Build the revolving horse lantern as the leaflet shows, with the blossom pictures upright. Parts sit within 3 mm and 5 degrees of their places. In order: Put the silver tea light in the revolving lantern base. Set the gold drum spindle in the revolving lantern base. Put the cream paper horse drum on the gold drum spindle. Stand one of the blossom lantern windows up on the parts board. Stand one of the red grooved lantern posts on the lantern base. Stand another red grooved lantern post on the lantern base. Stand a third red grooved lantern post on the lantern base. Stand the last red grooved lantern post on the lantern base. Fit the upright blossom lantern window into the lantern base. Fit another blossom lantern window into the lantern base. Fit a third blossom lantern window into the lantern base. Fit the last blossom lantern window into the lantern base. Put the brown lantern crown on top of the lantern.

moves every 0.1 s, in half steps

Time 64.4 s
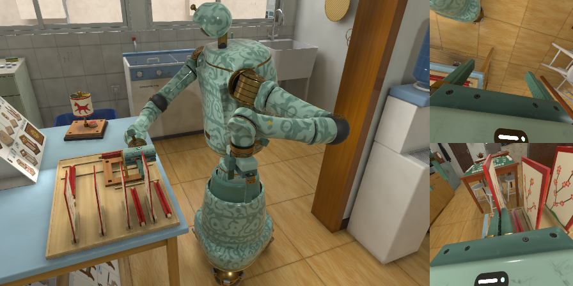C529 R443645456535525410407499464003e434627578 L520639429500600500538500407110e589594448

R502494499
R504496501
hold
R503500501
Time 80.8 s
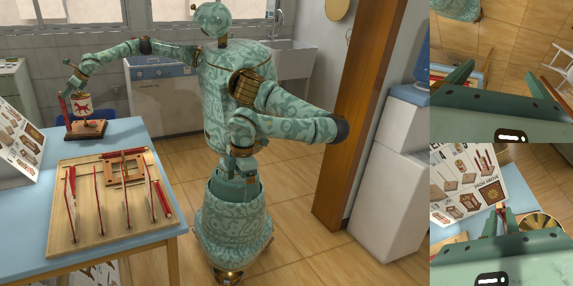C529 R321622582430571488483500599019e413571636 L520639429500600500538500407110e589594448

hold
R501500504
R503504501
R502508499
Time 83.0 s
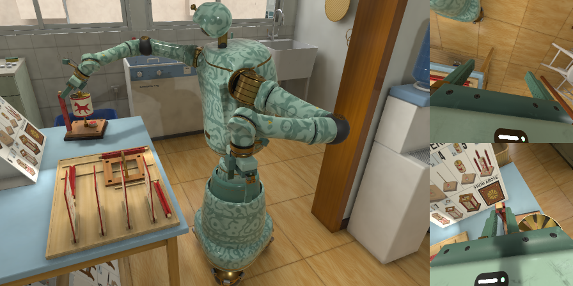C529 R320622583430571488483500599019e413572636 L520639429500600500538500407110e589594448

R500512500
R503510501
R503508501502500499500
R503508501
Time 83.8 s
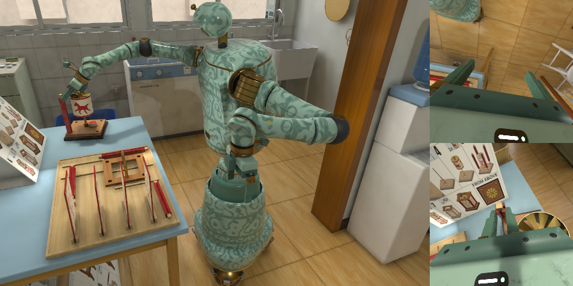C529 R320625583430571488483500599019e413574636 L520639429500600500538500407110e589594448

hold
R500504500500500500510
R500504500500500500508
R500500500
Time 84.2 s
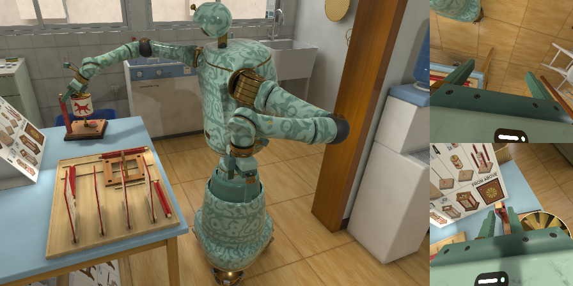C529 R320626583430571488483500599027e413574636 L520639429500600500538500407110e589594448

hold
hold
hold
R500470500
R500440500
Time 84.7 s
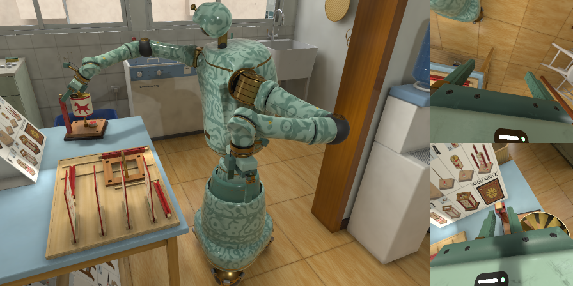C529 R320624583430571488483500599027e413573636 L520639429500600500538500407110e589594448

R502424499
R503432501
R500458500
R500484500
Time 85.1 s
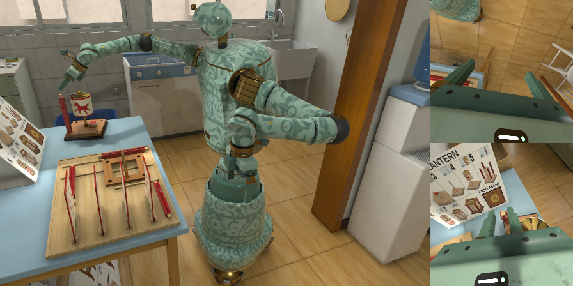C529 R320611583430571488483500599027e414567637 L520639429500600500538500407110e589594448

hold
hold
hold
B502500500
B506500500
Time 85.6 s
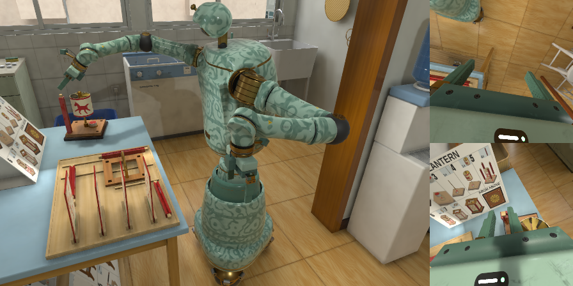C529 R320611582430571488483500599027e414567636 L520639429500600500538500407110e589594448

R498500501 B511501500
B516501500
B520501500
B523501500
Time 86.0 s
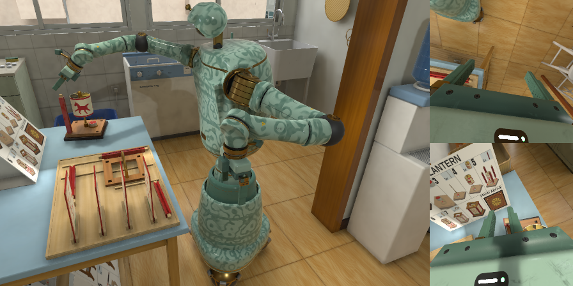C529 R314611580430571488483500599027e408567634 L514639426500600500538500407110e583594445

B526501499
B527501499
B528502500
B529502500
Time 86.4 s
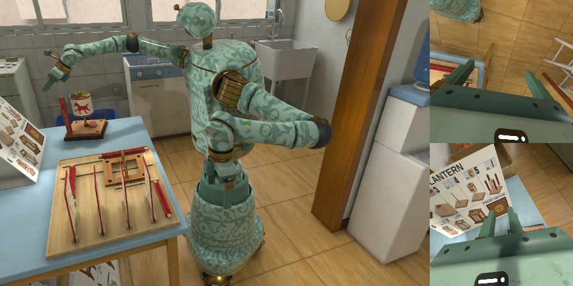C529 R304611576430571488483500599027e398567629 L504639422500600500538500407110e573594440

B528501500
B526501500
B524501500
B521501500
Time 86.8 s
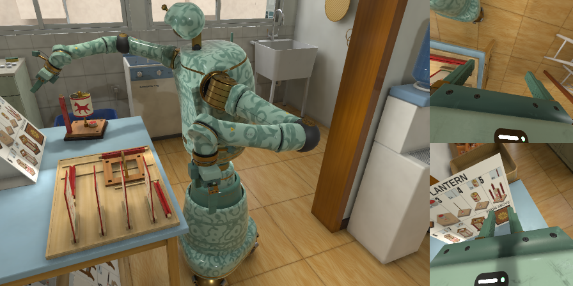C529 R294611571430571488483500599027e388567625 L494639417500600500538500407110e562594436

B517501500
B513501500
B509501500
hold
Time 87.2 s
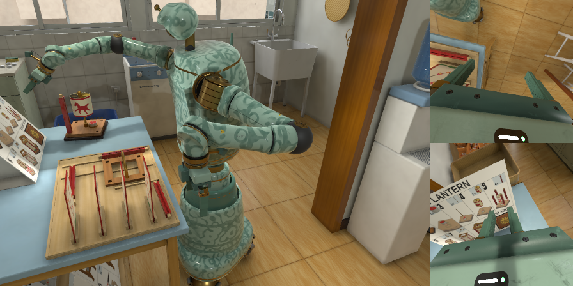C529 R288611568430571488483500599027e383567622 L488639415500600500538500407110e557594433

hold
hold
hold
hold
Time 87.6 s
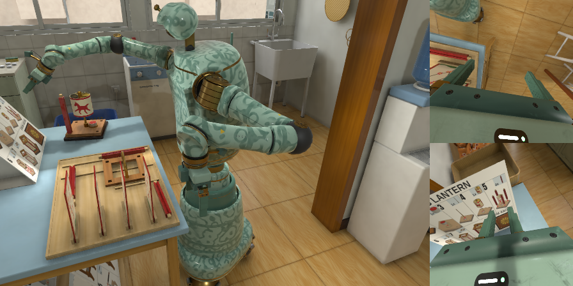C529 R288611568430571488483500599027e383567622 L488639415500600500538500407110e557594433

R522512476486506488513
R546524454471514476500
R560534437464518467500
R563536434461518464500
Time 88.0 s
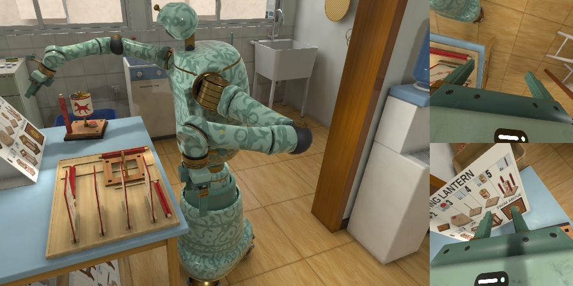C529 R296615560440578481493518598040e382569621 L488639415500600500538500407110e557594433

R565538433463518463500
R563538434464520461500
R565538433466522460500
R565540433468522458500
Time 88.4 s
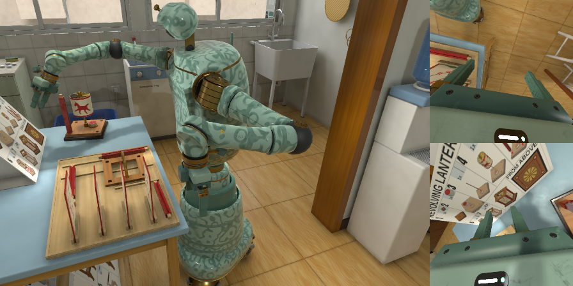C529 R310623546459585468516542590040e381573619 L488639415500600500538500407110e557594433

R565542433470522457500
R563542434470522457500
R565544433471522457500
R565544435473520456500
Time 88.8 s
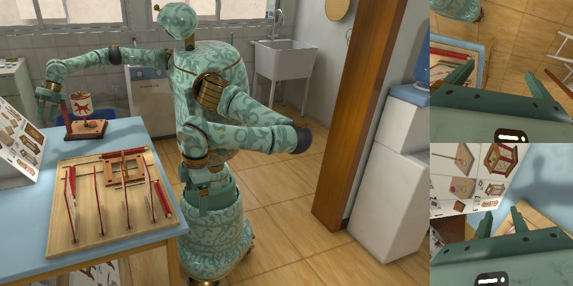C529 R323632532480587454545550574040e379581615 L488639415500600500538500407110e557594433

R565546435475520455500
R564548436477522453500e495540472
R565550433480520450500
R565550433480520452500
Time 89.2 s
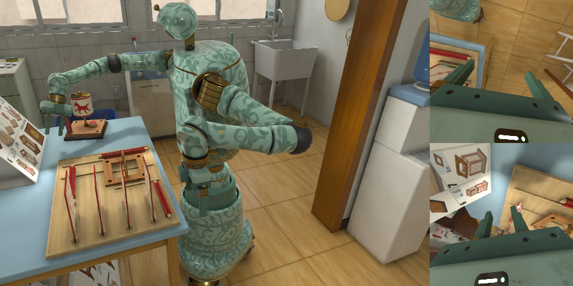C529 R337642518501582442571540558040e379589609 L488639415500600500538500407110e557594433

R565550435482520451500
R562550438484518450500
R559548441487516452500
R554546445488514456500
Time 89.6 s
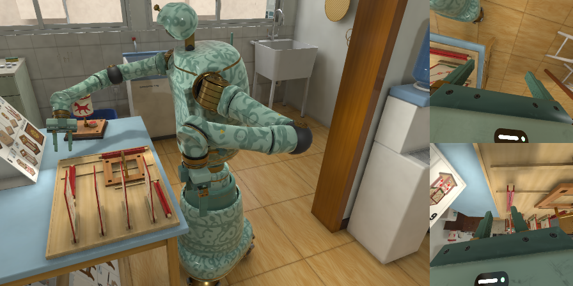C529 R350653505521571432588516544040e380601601 L488639415500600500538500407110e557594433

R545536456491510465500
R534526468494508475500
R518516484496504487500
R506510494
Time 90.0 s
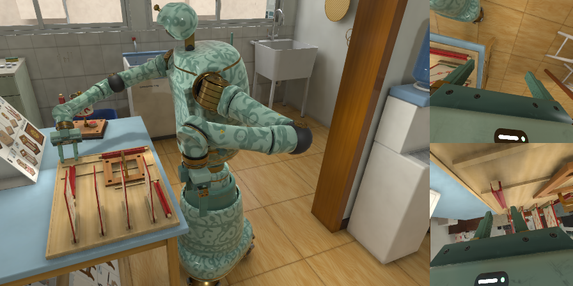C529 R357659498530562428592500538040e382608596 L488639414500600500538500407110e557594433

R500504500500500500500
R498502501
R501502502
hold
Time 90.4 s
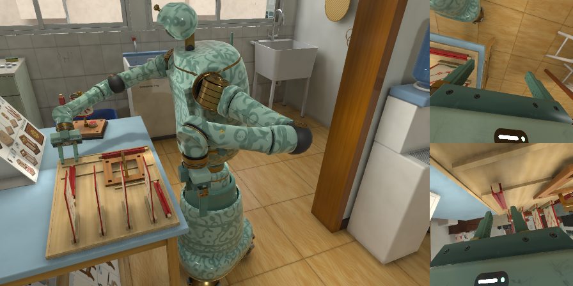C529 R357660498530562428592500538040e383609595 L488639414500600500538500407110e557594433

hold
hold
R500520500
R499540498501502502500
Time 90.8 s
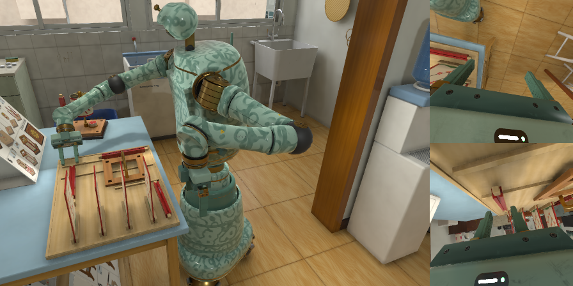C529 R357663498530562428592500538040e383610595 L488639415500600500538500407110e557594433

R501546497
R500536500
R503526501
R502518499
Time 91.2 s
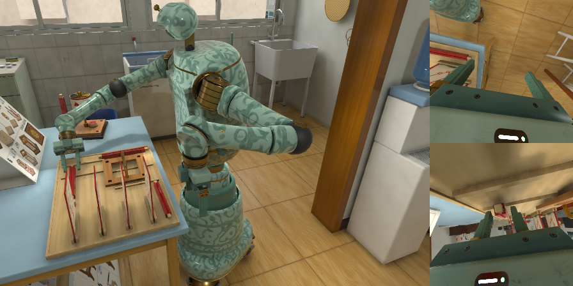C529 R358670498529563428593500538040e385614592 L488639415500600500538500407110e557594433

R500510500
hold
hold
hold
R501500502500500500460
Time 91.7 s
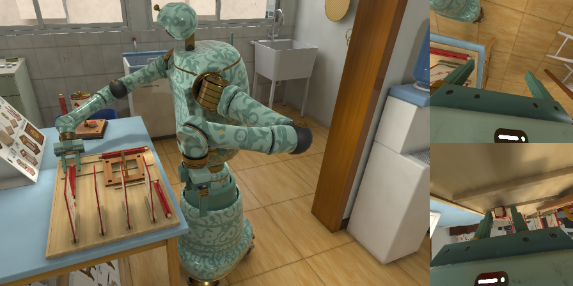C529 R358671498529563428593501538040e385614592 L488639415500600500538500407110e557594433

hold
hold
R500498500
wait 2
R500484500
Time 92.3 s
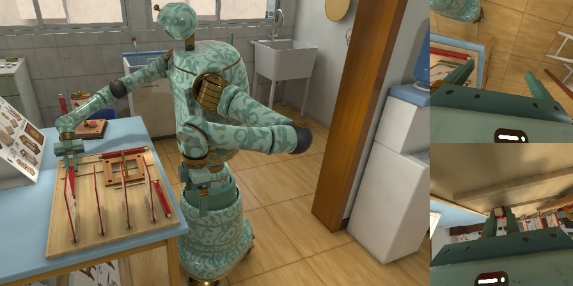C529 R358671498529563428593501538019e385614592 L488639414500600500538500407110e557594433

R501466502
R497448511504500501500
R493436523509500501500
R485422545516500503500
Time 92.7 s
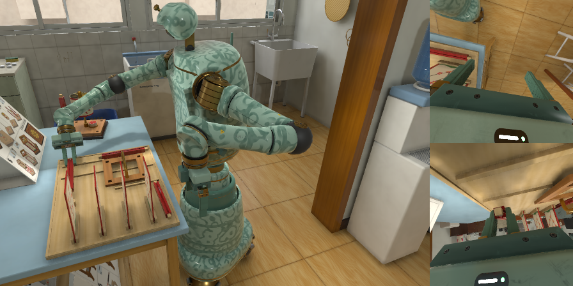C529 R357662500528565430593500537019e382608596 L488639414500600500538500407110e557594433

R479414565522502503500
R474410577528502504500
R472410582531502505500
R472410582532500507500
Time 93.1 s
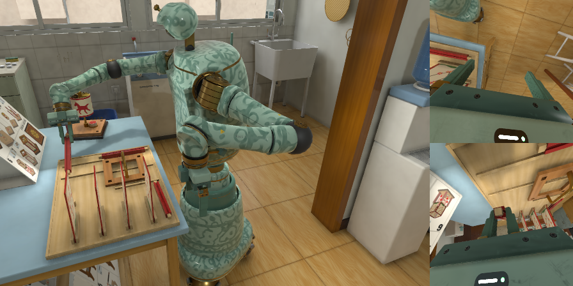C529 R351644515524578443593497535019e379591606 L488639415500600500538500407110e557594433

R472408584531502505500
R472408584531502505500
R470408585532502507500
R470408585532502507500
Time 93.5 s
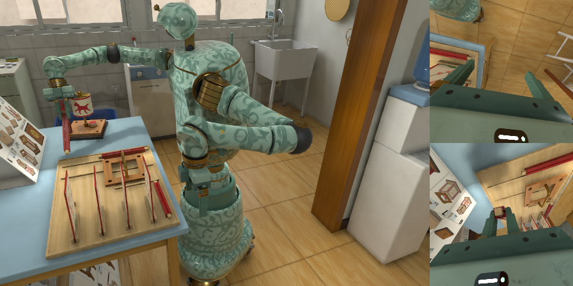C529 R345625532519590461594495533019e379574612 L488639415500600500538500407110e557594433

R471408587532502507500
R471410587532502507500
R470410589532504507500
R470408589532504509500
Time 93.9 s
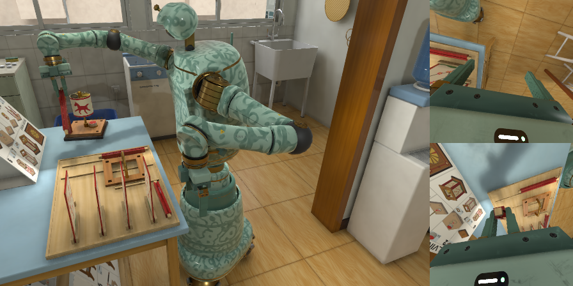C529 R338607550513597481595493530019e382559613 L488639415500600500538500407110e557594433

R470408589532502509500
R470410589534502508500
R468410592534504508500
R468410592535504510500
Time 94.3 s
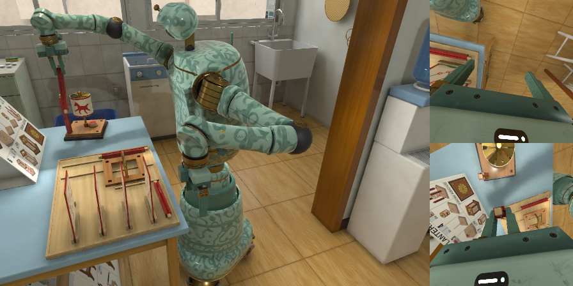C529 R332588569506600504596493526019e387546608 L488639415500600500538500407110e557594433

R469412594535502510500
R467420601537502511500e510476459
R463436608538504513500e499494471
R459472616542504514500e493510498
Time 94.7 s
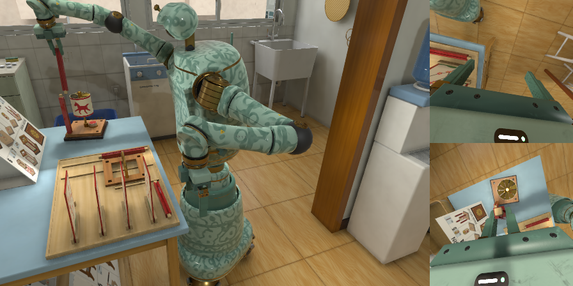C529 R324572590498596529597495522019e389540601 L488639414500600500538500407110e557594433

R459504620544504513500
R459530620542502514500
R463548608538502513500
R476580569526500509500
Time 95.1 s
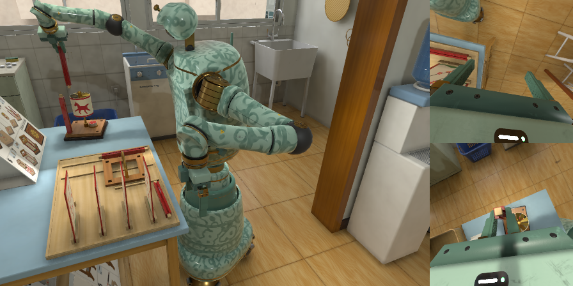C529 R316577614491583555598499518019e388545609 L488639415500600500538500407110e557594433

R488608529512500505500
R498620507
R501618502
R503606501
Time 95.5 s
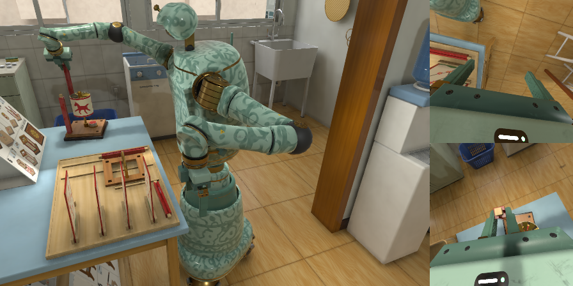C529 R314601618489579560598500518019e385555618 L488639415500600500538500407110e557594433

R502590499
R502568499
R502550499
R502534499
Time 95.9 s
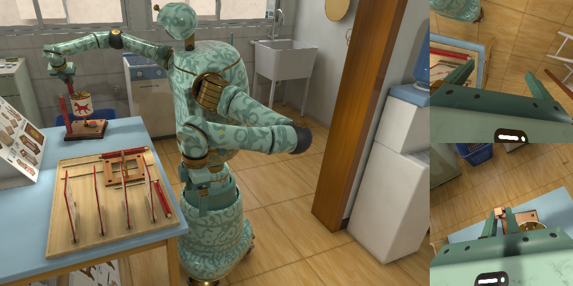C529 R314617618489580559598500518019e383562620 L488639415500600500538500407110e557594433

R502524499
R500514500
R500506500
R500502500
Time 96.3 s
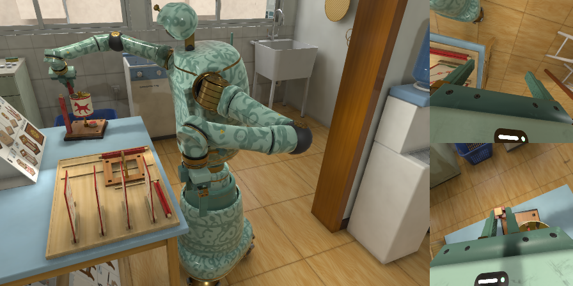C529 R314620618489580559598500518019e383564620 L488639415500600500538500407110e557594433

hold
hold
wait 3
R499500496
R498500494
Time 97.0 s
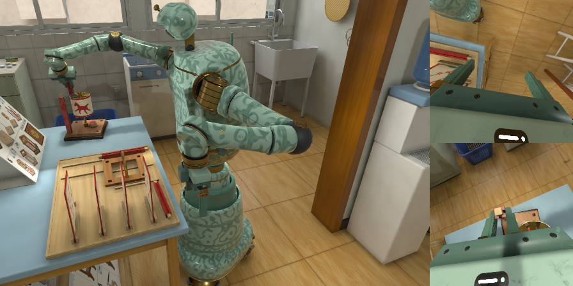C529 R314621618489580559598500518019e383564620 L488639415500600500538500407110e557594433

R498500492
R498500492
R496500493
R496500495
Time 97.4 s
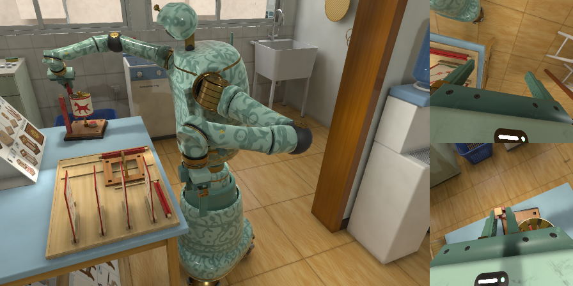C529 R313621616489580559598500518019e382565618 L488639415500600500538500407110e557594433

R498502494
R498504494
R499506496
R500508500
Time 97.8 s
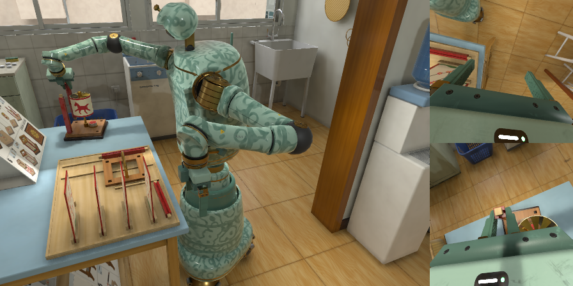C529 R312622615489580559598500518019e382566617 L488639415500600500538500407110e557594433

R501510502
R501510502
R500510500
R500510500
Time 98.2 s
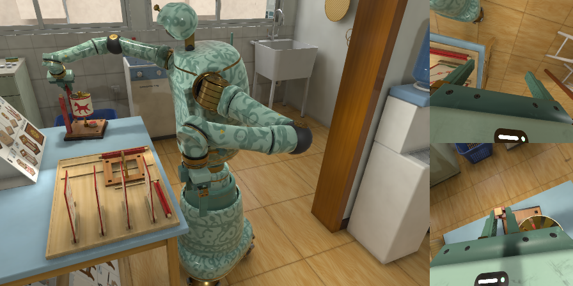C529 R312624615489580559598500518019e381567617 L488639415500600500538500407110e557594433

R502510499
R502510499
R503510501
R501510502
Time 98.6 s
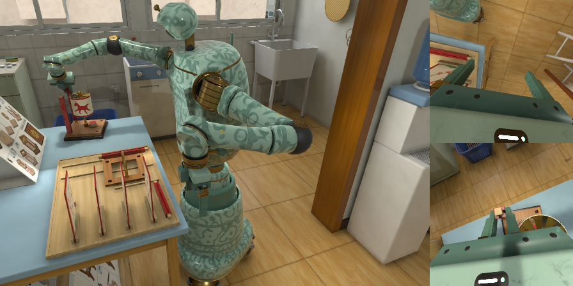C529 R313627615489580559598500518019e381568617 L488639415500600500538500407110e557594433

R500510500
R500506500
hold
hold
hold
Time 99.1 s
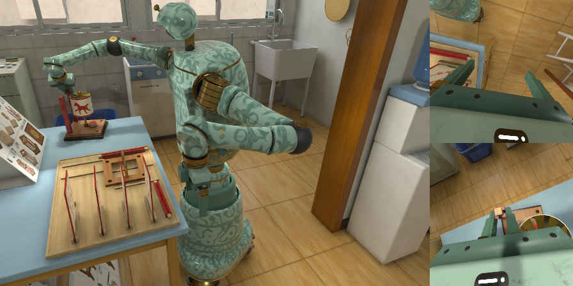C529 R313628615489580559598500518019e381569617 L488639415500600500538500407110e557594433

R500502500
R500504500
hold
hold
hold
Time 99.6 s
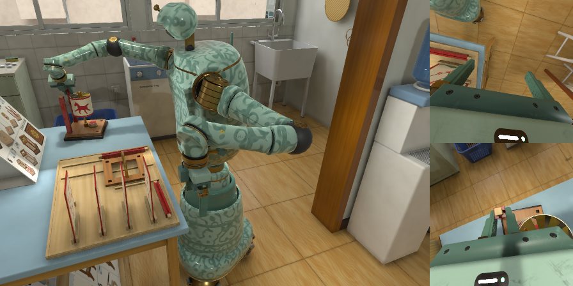C529 R312629615489580559598500518019e381570617 L488639415500600500538500407110e557594433

R500500500501500502515
hold
hold
hold
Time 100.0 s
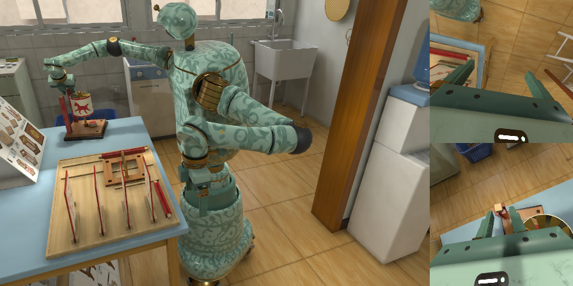C529 R312629615489580560598500518034e381570617 L488639415500600500538500407110e557594433

hold
hold
hold
hold
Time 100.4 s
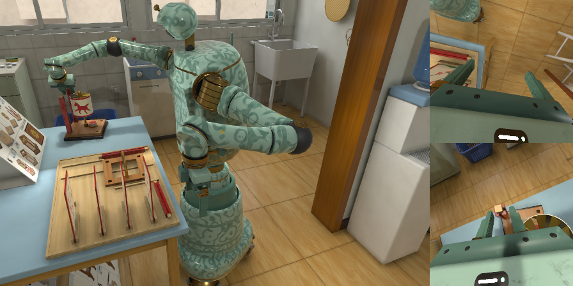C529 R312629615489580560598500518034e381570617 L488639415500600500538500407110e557594433

hold
hold
hold
hold
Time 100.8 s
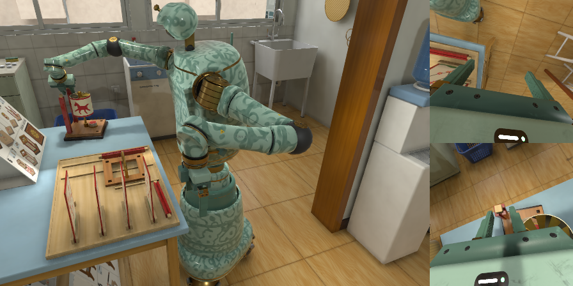C529 R312629615489580560598500518034e381570617 L488639415500600500538500407110e557594433

hold
R502466499
R503432497499498498500
R514414483499492490500
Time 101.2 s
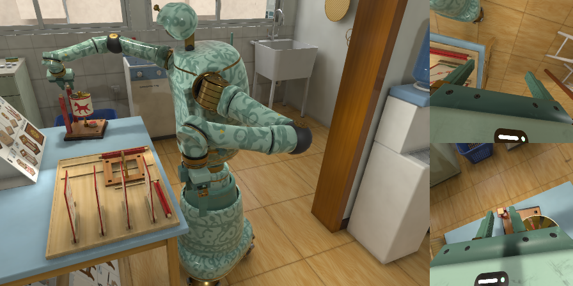C529 R313620614489580559598499519034e382566617 L488639415500600500538500407110e557594433

R528422468497486478500
R542450447495478466500
R554482432493472458500
R560500426492470454500
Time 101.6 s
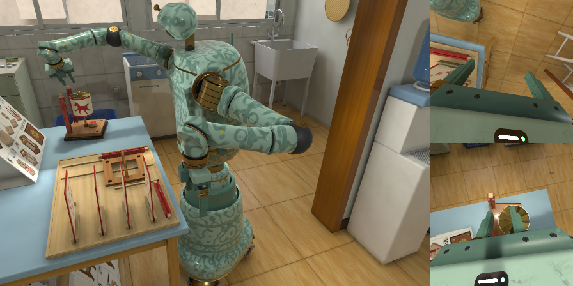C529 R322612603499583555590477536034e383557613 L488639415500600500538500407110e557594433

R560504424489470453500
R560508424487468454500
R560514424487468454500
R560526424486468456500
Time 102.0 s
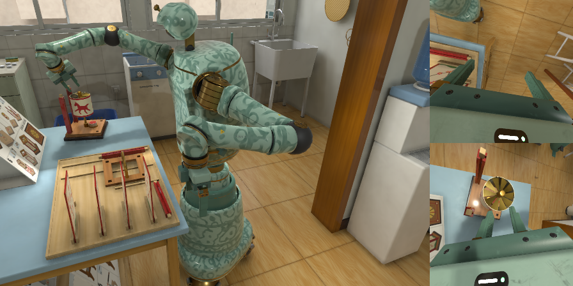C529 R335614587515585550568454558034e383555606 L488639415500600500538500407110e557594433

R560538424482468457500
R560548426480468456500
R560552426478468457500
R560556424478468459500
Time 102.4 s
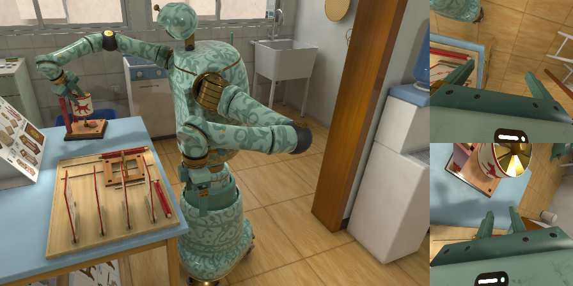C529 R347624571530585544536447577034e381560599 L488639415500600500538500407110e557594433

R559558422477468459500
R560560424475468460500
R558560425471468461500
R558562425470470464500
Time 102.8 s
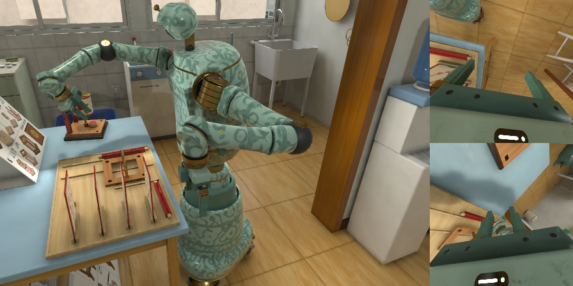C529 R360636556545581538501457590034e379569590 L488639415500600500538500407110e557594433

R558564425470470464500
R560566424470470464500
R558564425468472466500
R554560432469476468500
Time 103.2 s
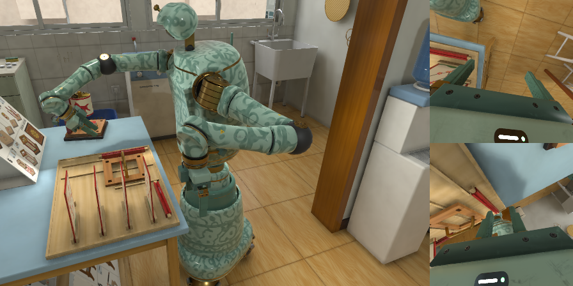C529 R372649540558575532473481594034e380582580 L488639414500600500538500407110e557594433

R546554441470478472500
R535544453476484478500
R527532466483488486500
R515518483489494493500
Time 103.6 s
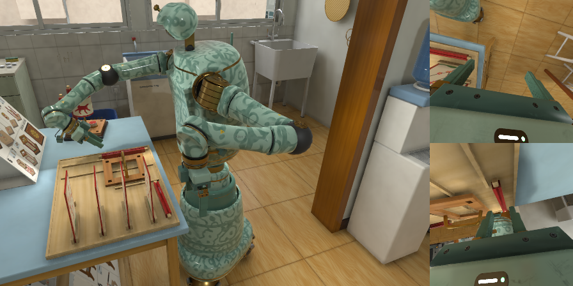C529 R379658531565571528461500592034e383591571 L488639414500600500538500407110e557594433

R505510494
R500506500
R498504501
hold
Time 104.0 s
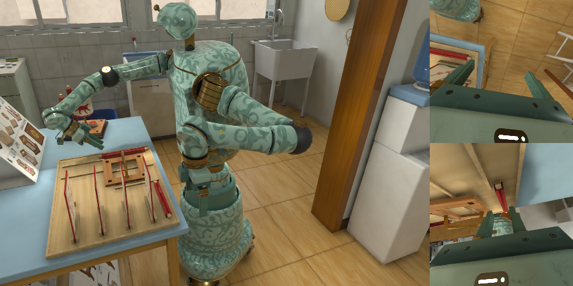C529 R379659531565571527461501592034e384593570 L488639414500600500538500407110e557594433

R500500500
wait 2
R497506505502502499496
R496514508502504499500
R496522508
